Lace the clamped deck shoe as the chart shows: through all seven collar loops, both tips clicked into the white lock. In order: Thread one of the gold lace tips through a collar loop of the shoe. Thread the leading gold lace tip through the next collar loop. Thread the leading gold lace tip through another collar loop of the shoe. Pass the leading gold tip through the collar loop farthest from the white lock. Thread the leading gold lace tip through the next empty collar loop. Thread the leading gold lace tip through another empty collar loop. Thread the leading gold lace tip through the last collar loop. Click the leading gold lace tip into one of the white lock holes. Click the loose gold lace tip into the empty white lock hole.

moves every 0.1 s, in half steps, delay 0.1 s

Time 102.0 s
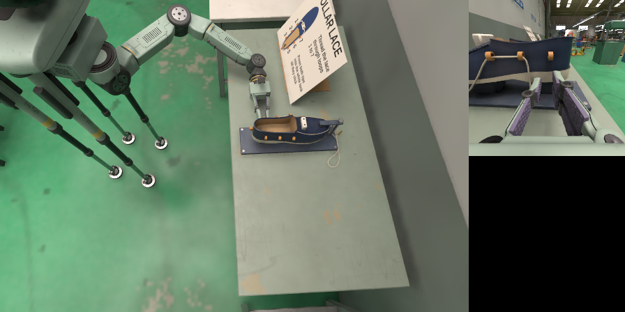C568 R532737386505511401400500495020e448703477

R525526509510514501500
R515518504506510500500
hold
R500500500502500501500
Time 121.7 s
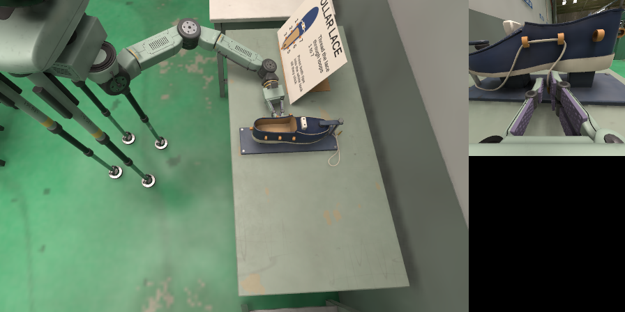C568 R549742384517508402402509483012e455711469

hold
R498502499
hold
hold
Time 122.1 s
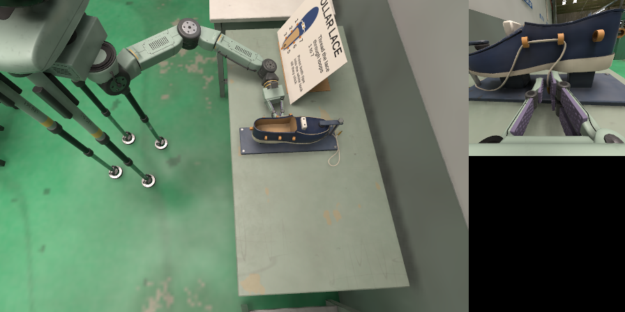C568 R549742384517508402402509483012e455711469

hold
R500500500500500500488
hold
hold
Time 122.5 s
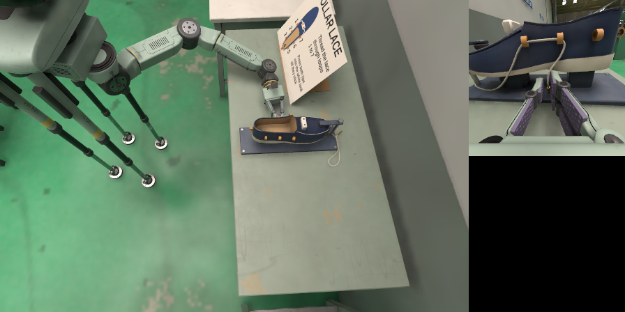C568 R549742384517508402402509483008e455711469

hold
hold
hold
hold
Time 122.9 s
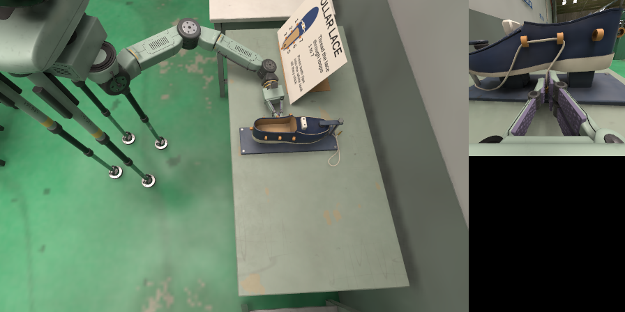C568 R549742384517508402402509483005e455711469

hold
R491492512
R482484520499500502500
R481480518496498514500
R483482508493498527500
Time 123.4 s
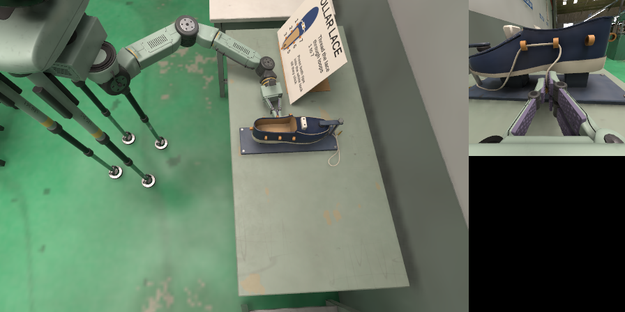C568 R546740387518508402402505482005e452709473

R486486505491498533500
R486486505491498533500e494478509
R486486505491498533500e496476507
R484486504491498533500
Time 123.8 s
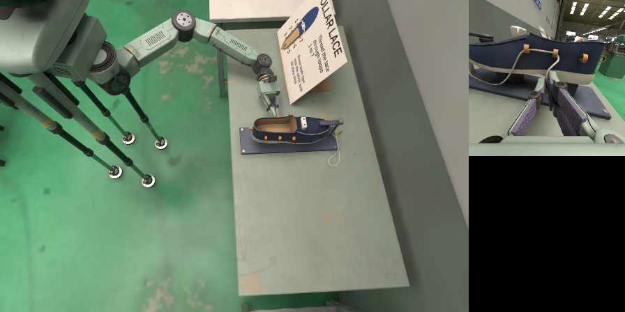C568 R543737388518506402404479481005e450705475

R484486504491498533500
R486486505491498533500
R489486501491498533500
R494488500492498531500
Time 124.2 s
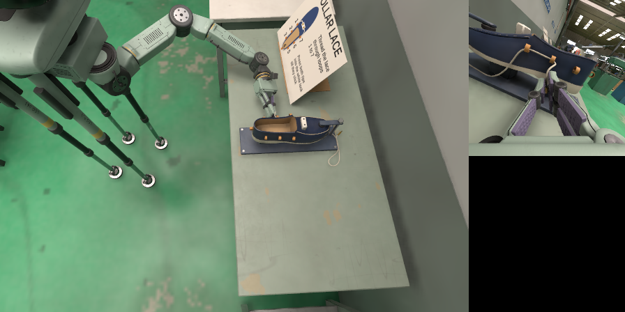C568 R539733389519504402414453482005e448701477

R494488500492498531500
R494488500492498531500
R496488501492498531500e498480501
R496488501492498531500e500480500
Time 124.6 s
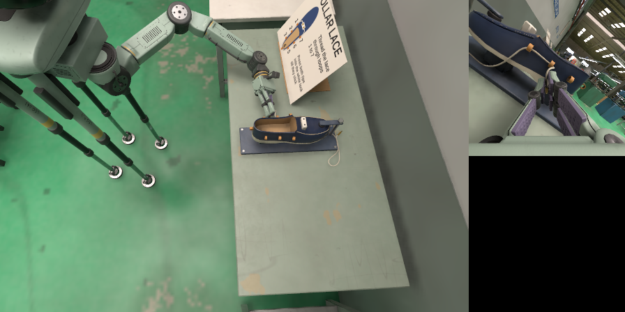C568 R539731389520502402426435484005e447698478

R494488498492498531500e498482501
R494490498492498531500e493482502
R496488501492498531500e496480501
R494488500492498531500
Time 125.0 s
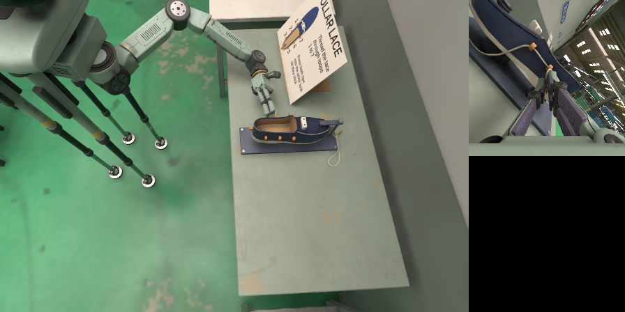C568 R537729389521501402443419487005e446694478

R494486500492498531500
R496488501492498531500
R496488499492498531500
R496488499493498527500
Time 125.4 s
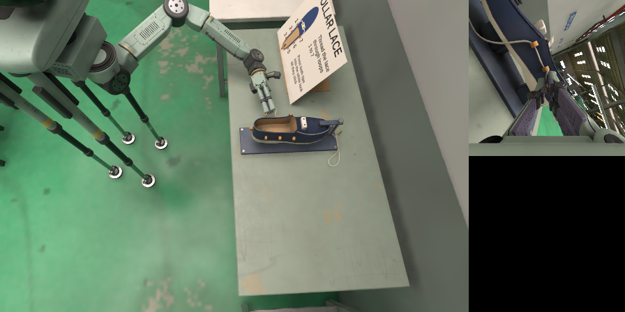C568 R536725389523499403466406493005e445690479

R494486498493498527500
R494486498493498527500e496478499
R498490499495498517500e499478496
Re501494498
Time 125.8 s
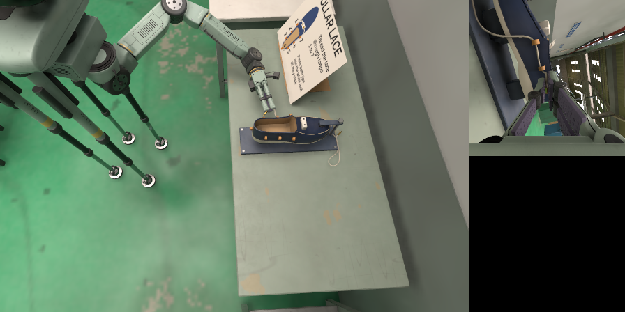C568 R535723388524499403481402496005e444686479

hold
hold
hold
hold
R499502496
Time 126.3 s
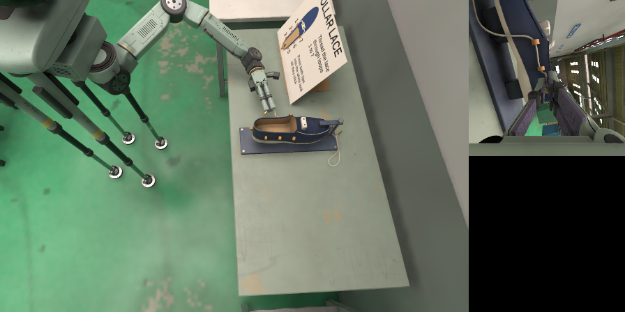C568 R535723388524499403481402496005e444687479

R500502492
R501502490
R503500490
R503500490
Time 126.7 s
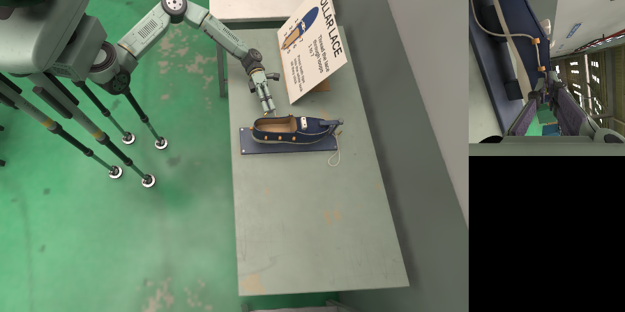C568 R536723387524499403481402497005e445687478

R503500488
R503502488
R503502488
R501502488
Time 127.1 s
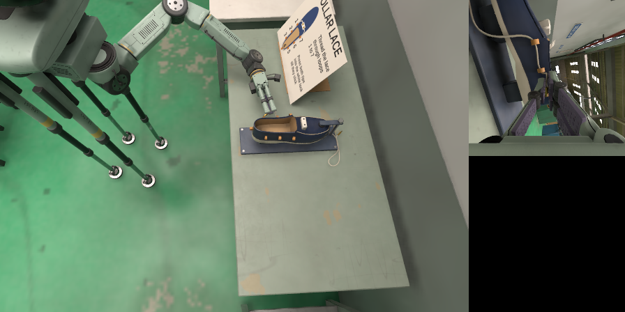C568 R536723386524499403481402497005e445688478

R502502486
hold
hold
hold
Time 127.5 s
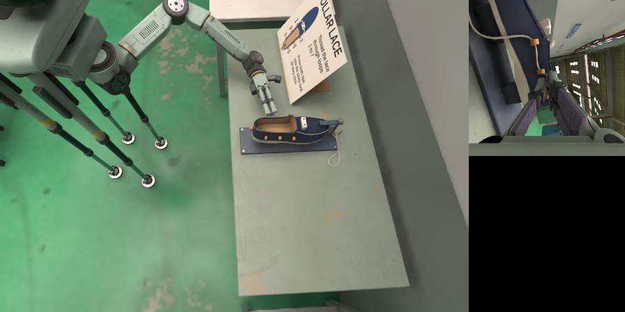C568 R537723384524499403481402497004e446688477

hold
hold
R506500502502490499500
R512498507503478495500
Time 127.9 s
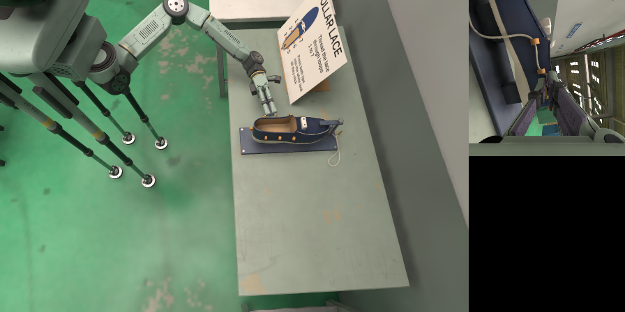C568 R537724384527499404481402495004e445688478

R510496509503476495500e470500525
R502494509501478496500e470504525
R497496510501480496500
R498496508503482497500
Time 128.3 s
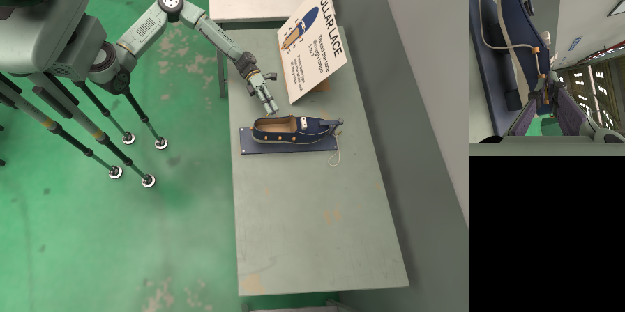C568 R538723386542500409479403490004e439689483

R501498498502488499500
R501498488
R501502490
R497502495
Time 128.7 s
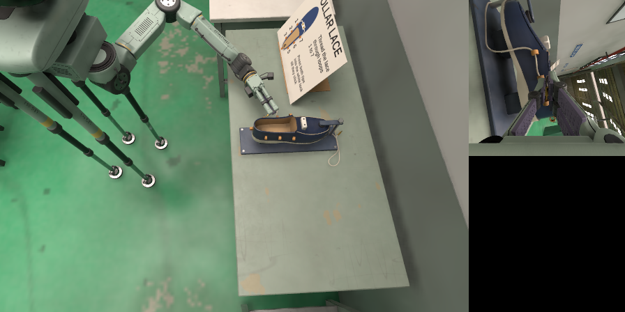C568 R538723385547500412479403488004e437691485

R495502495498504499500
R496502493496508499500
R498502491498518499500
R499502489500528500500
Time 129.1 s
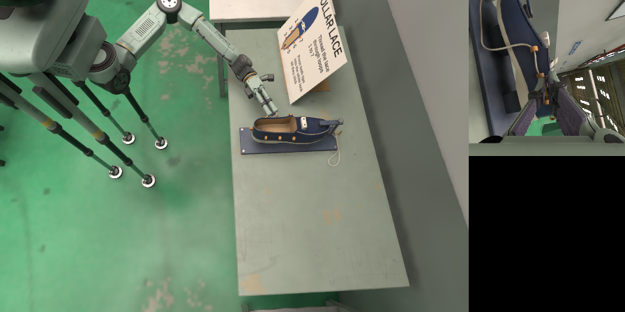C568 R537723383541499409477403491004e440691483

R499502489500532500500
R499504489502530501500e545482456
R498502491504526501500
R498500493504520501500
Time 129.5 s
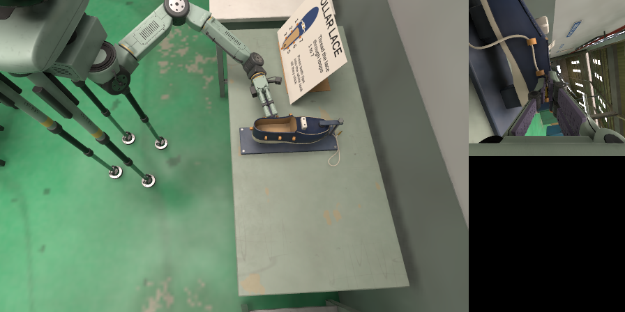C568 R537723381518500402476403495004e449687474

R499500496502510501500
R501500498
hold
R500500500500500500500
R500500500
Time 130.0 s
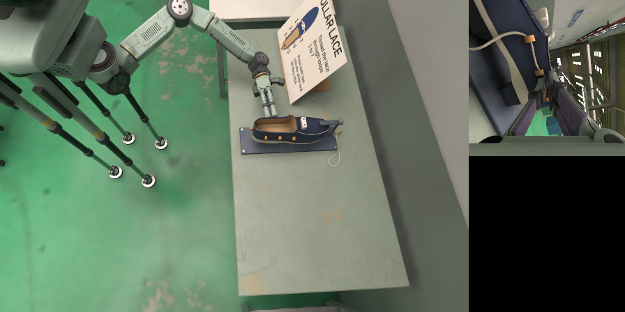C568 R537723381515501401476403495004e450686473

R500496500
R498494499500500500510
R498496499500500500509
R501496498
hold
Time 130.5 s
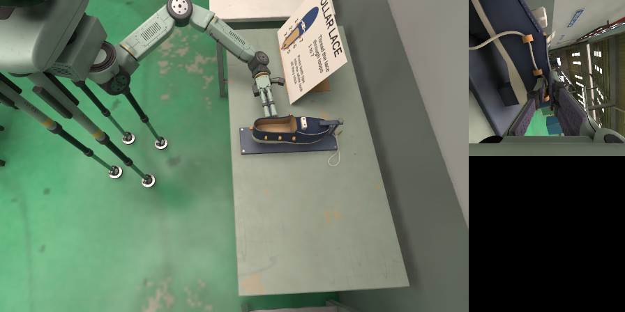C568 R536722380515501401476403495014e450686473

R500500500
R496502501501498498500
R492504500500496494500
R486504498500498492500
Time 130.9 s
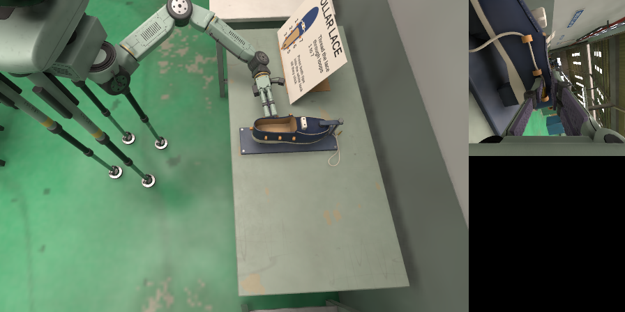C568 R536723380516501401475403495015e449686474

R483504495500500492500
hold
R496500499
hold
